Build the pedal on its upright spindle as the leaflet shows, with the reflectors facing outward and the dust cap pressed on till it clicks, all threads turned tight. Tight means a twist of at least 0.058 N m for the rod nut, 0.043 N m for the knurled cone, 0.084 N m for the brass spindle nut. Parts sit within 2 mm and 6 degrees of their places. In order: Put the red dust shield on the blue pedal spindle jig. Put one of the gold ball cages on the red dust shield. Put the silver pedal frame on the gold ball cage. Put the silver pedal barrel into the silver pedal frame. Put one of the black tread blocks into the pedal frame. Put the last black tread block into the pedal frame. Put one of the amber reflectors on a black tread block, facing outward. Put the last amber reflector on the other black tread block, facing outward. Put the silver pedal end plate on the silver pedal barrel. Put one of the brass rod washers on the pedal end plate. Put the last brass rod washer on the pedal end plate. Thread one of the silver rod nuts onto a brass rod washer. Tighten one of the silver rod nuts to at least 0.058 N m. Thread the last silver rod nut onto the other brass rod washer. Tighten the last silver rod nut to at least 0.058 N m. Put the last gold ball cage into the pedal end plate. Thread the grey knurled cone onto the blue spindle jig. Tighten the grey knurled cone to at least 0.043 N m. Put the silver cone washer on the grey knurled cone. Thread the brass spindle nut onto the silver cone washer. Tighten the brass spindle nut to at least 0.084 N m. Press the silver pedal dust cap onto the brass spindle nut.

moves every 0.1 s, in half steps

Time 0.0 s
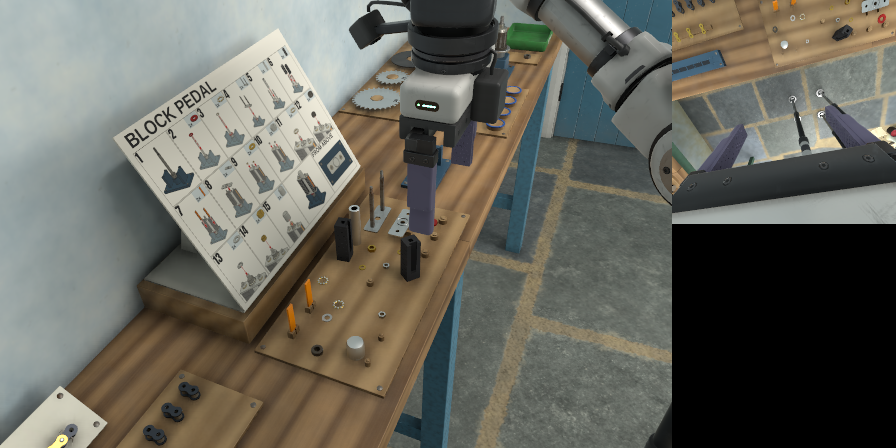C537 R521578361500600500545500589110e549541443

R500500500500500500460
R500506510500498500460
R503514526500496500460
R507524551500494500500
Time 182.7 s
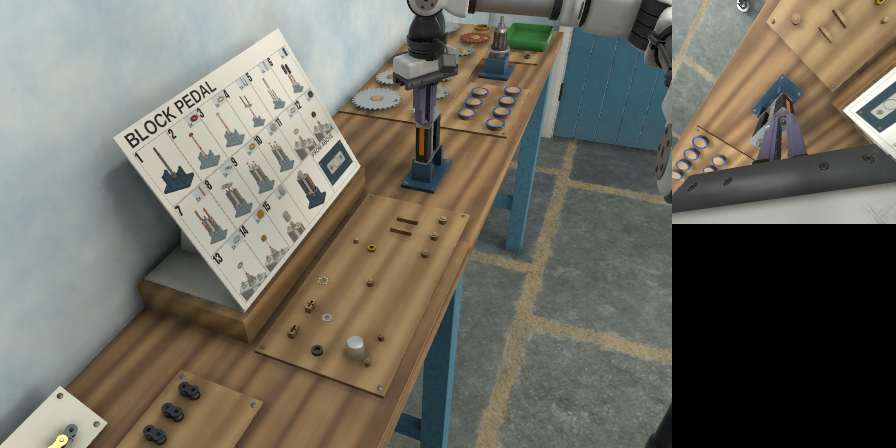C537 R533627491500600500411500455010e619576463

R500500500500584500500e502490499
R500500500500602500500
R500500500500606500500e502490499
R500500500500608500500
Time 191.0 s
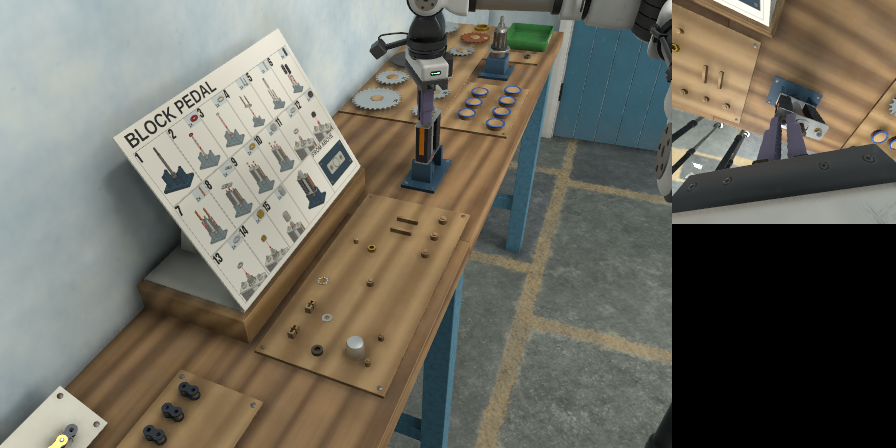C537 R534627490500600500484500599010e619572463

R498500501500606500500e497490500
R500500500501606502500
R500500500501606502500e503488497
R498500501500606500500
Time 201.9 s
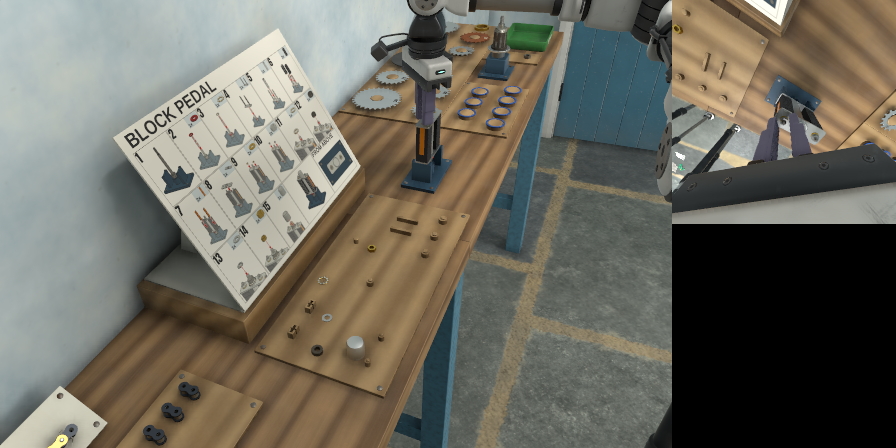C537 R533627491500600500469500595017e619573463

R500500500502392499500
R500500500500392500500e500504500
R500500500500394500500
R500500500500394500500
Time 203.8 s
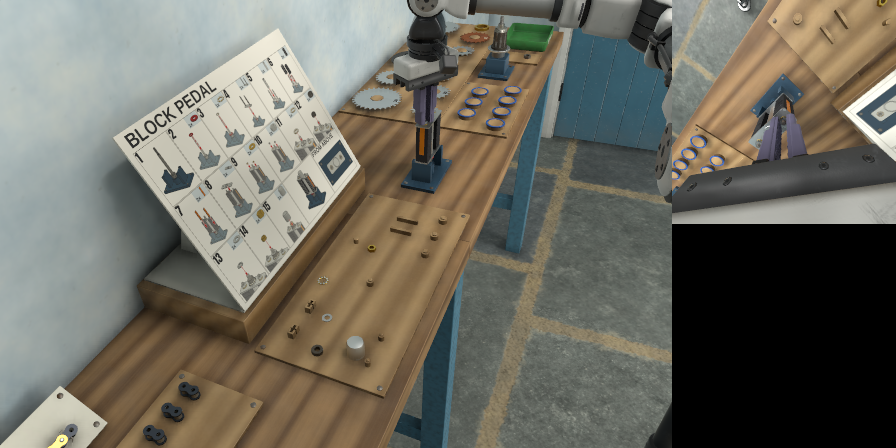C537 R533627491499600500414499449010e619576463

R500500500500544500497
R500500500500584500497e500498500
R500500500500604500497
R500500500500606500497e502490499
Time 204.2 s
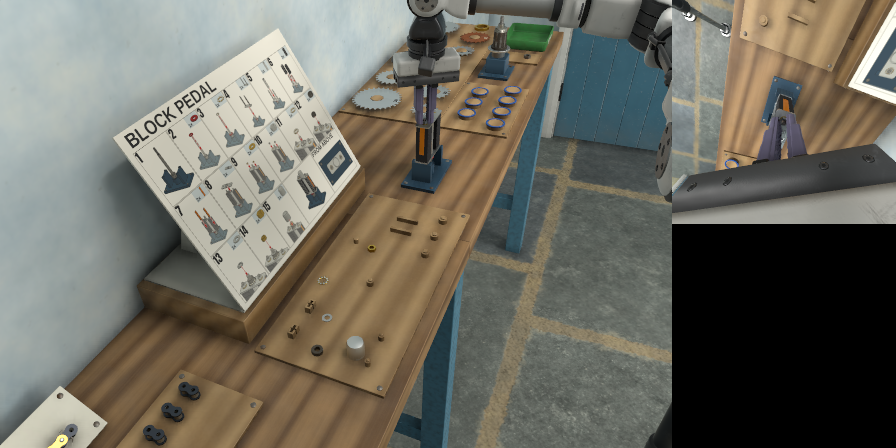C537 R533627491500600500400500500010e619576463

R500500500500606500497
R500500500500606500497e502492499
R500500500500606500497
R500500500500606500497e502492499
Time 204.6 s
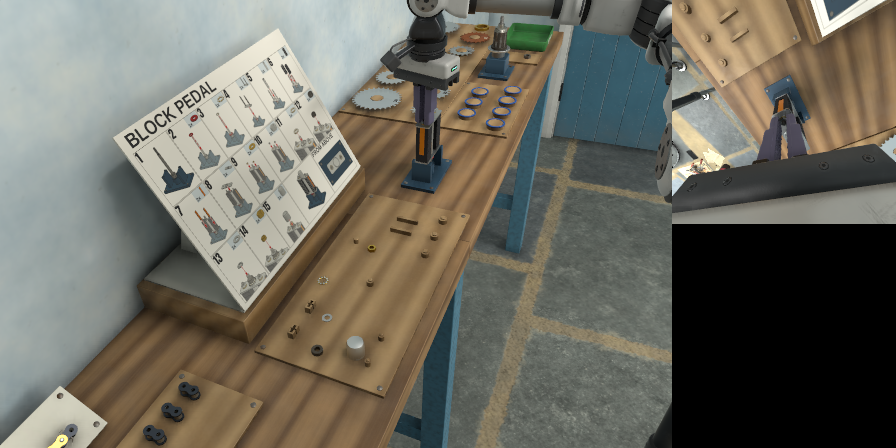C537 R534627491500600500431500572010e619574463

R500500500500606500497
R500500500500606500497e502492499
R498500501500608500497e497488500
R498500501500608500497
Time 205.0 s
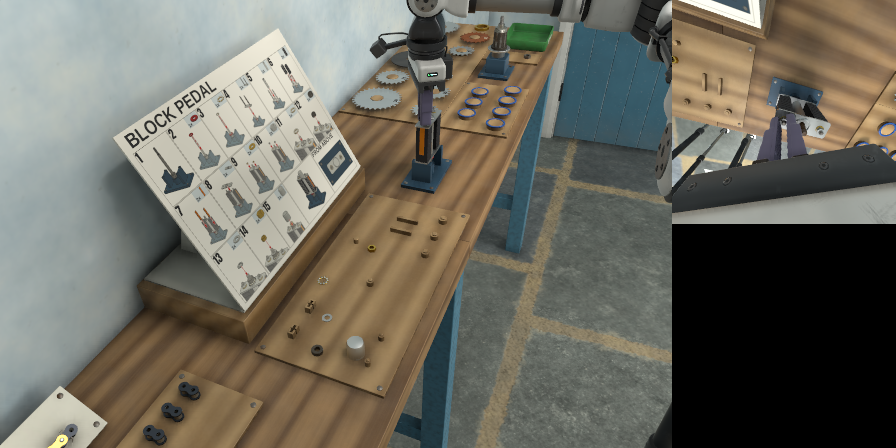C537 R533627491500600500504500600010e619572463

R500500500501606502500e502490499
R500500500501606502497
R500500500500606500500e499486498
R498500501500606500500
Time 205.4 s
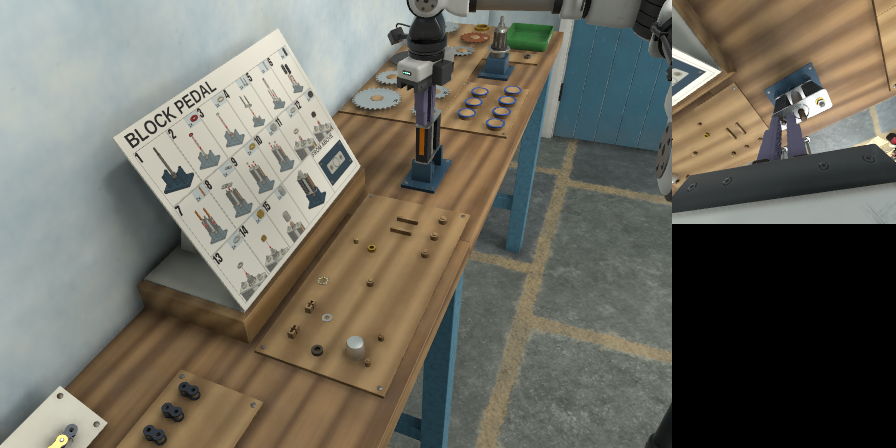C537 R533627491500600500575500567010e619570462

R500500500500606500500e499488498
R500500500501608502500
R500500500501608502500e499486498
R498500501500606500500
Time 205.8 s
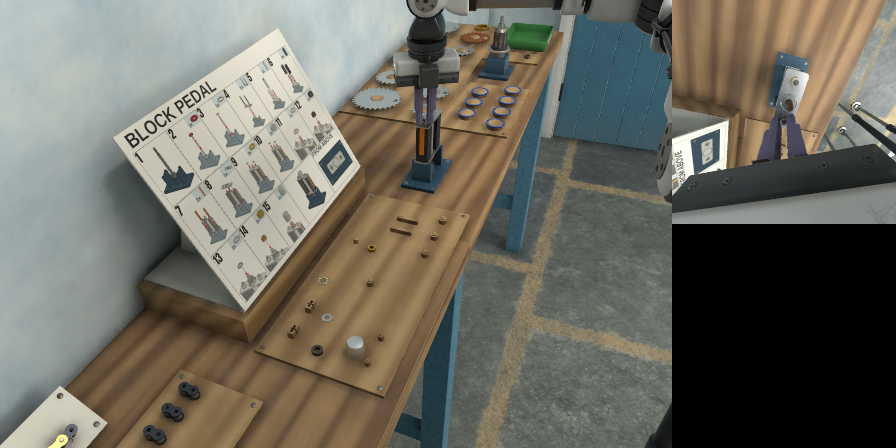C537 R533627490500600500600500492010e619568462

R498500501500606500500e500484497
R500500500501604502500
R500500500501588502500e500486497
R500500500500570500500
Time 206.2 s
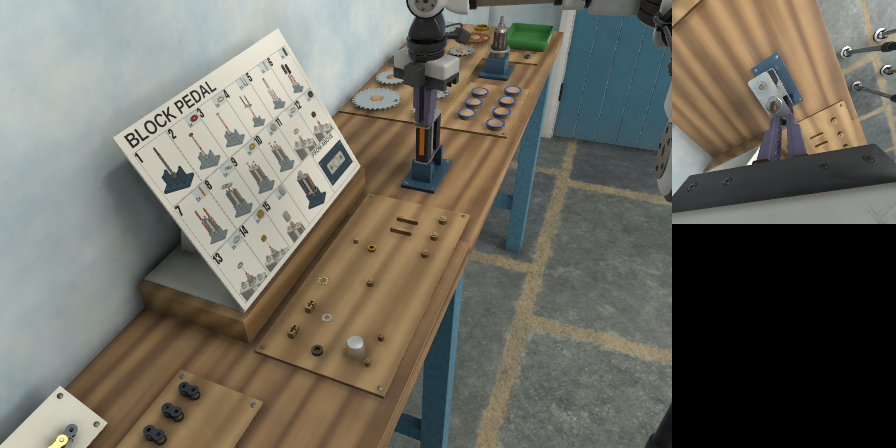C537 R533627491500600500569500427010e619565462

R500500500500562500500
R500500500500562500500e500488497
R500500500501562502500
R500500500501560502500
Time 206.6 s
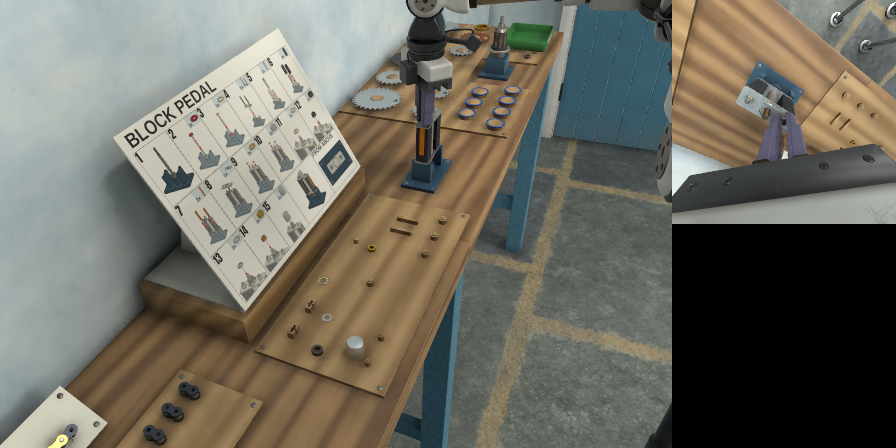C537 R533627490500600500529500404010e618563461

R501500502500560500500e500488497
R500500500500556500500
R500500500500536500500
hold
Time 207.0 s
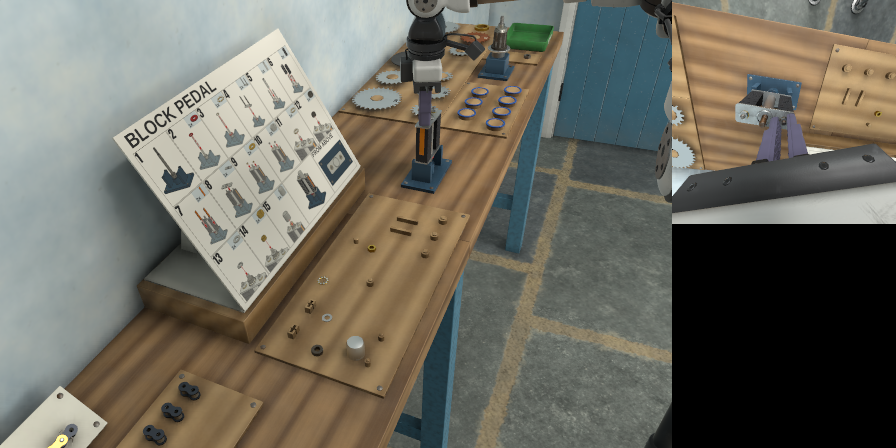C537 R533627490500600500493500400011e618561461

hold
R500500500500500500510
R500500500500500500506
hold
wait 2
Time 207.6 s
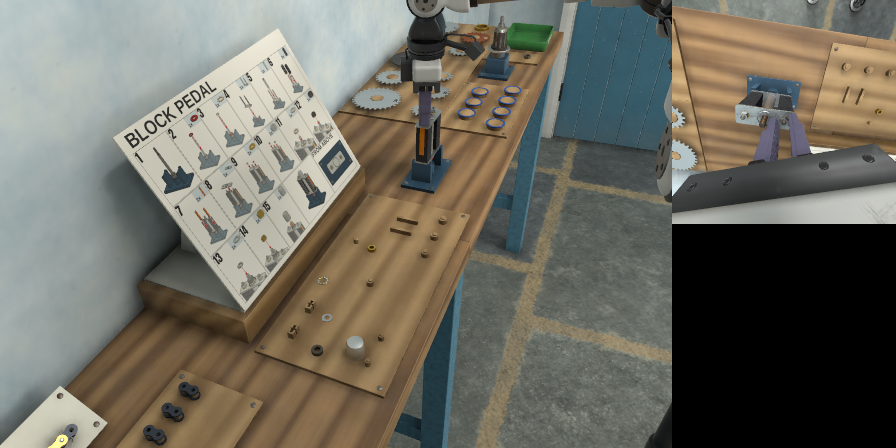C537 R533627491500600500491500400016e618561461

hold
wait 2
R500482500
R499464498500498500512
R490454485500492500500
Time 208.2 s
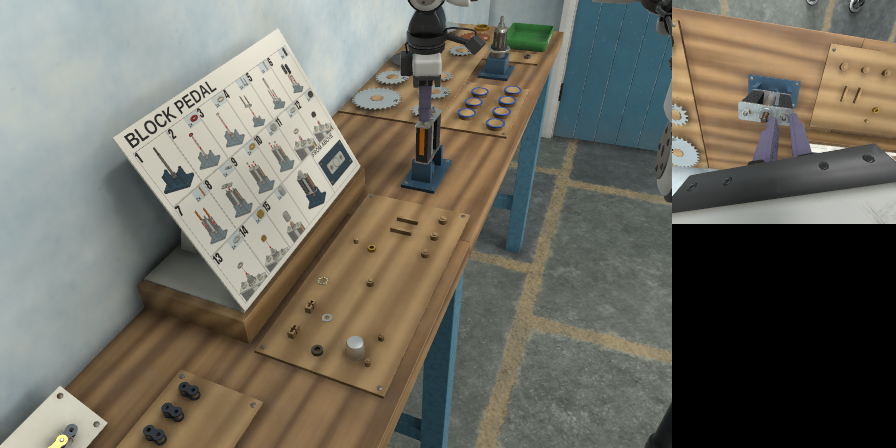C537 R533624490500600500491500400017e618559460

R477456468500482500500e486472496
R461482444500472500500
R451512429500466500500
R446530423500464500500
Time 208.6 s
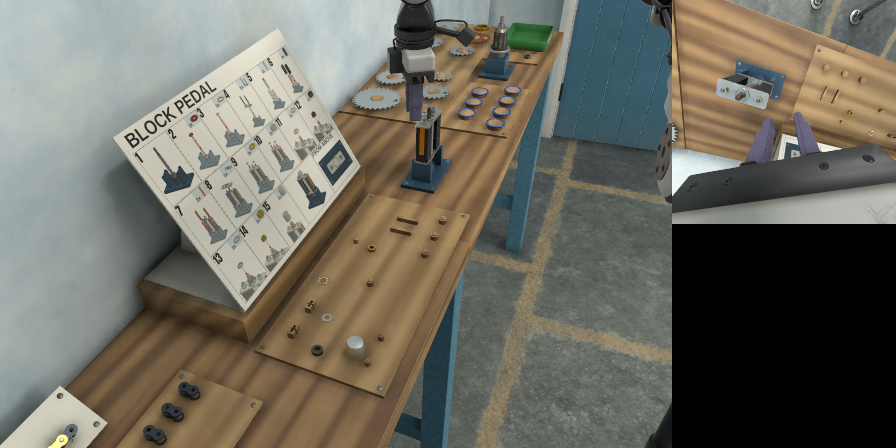C537 R527619481500600500507500400029e614557461

R446534423500464500500e460512511
R447534422500464500500e455510511
R447532422500464500500e449514510
R447532422500466500500e443518509
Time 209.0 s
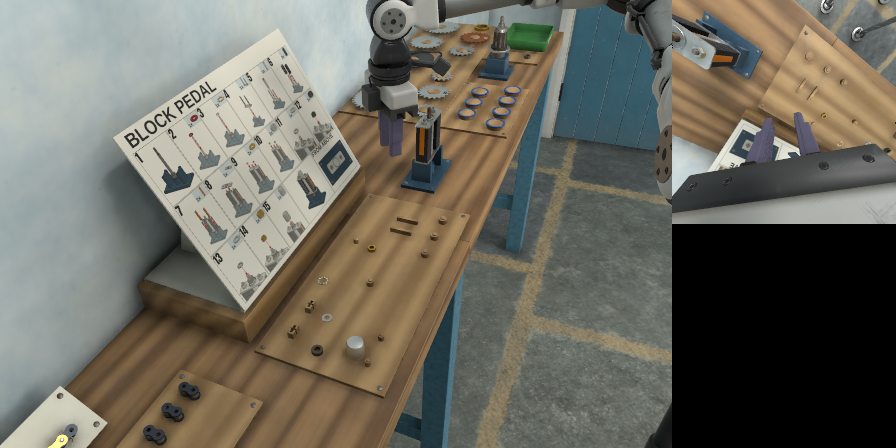C537 R516626464500600500534500406029e604560463

R447532422500464500500e439518508
R446532423498464501500e438518506
R446532423498464501500e433518503
R447532422500464500500e428520499
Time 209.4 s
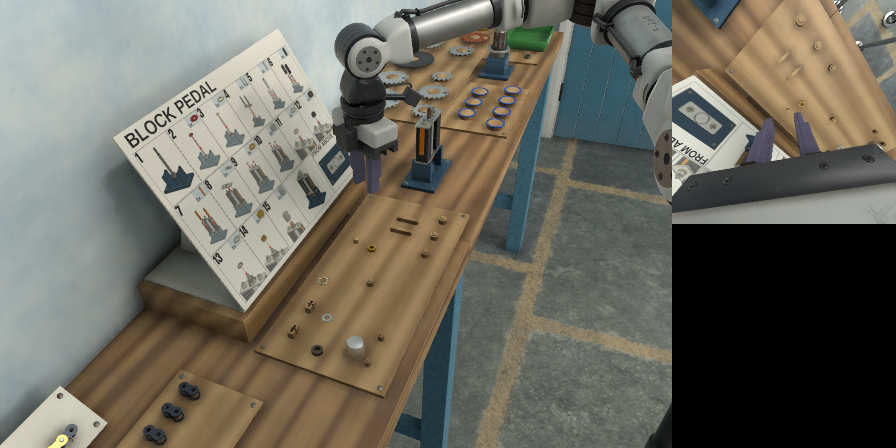C537 R504633447500600500558500419029e590564464

R447534422500464500500e428520496
R446534423500464500500e424518492
R447534425500464500500
R454538430500466500500
